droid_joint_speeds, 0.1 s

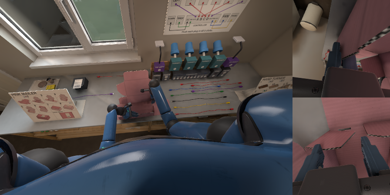R joints -11 11 91 0 -101 102, 497 -132 102, 2 0 -100, -100 2 -2, 67. L joints -5 -6 94 45 -89 99, 378 29 73, -7 -70 -71, 99 3 -13, 7. Torso joints 759. Base. Camera 91 -10 887, 48 -8 -88, -16 -99 0

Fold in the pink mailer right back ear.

[-0.04, -0.24, 0.30, 0.00, -0.06, 0.04, 0.32, 0.00, 0.00, 0.00, 0.00, 0.00, 0.00, 1.00, 0.000, 0.000, 0.000, 0.00]
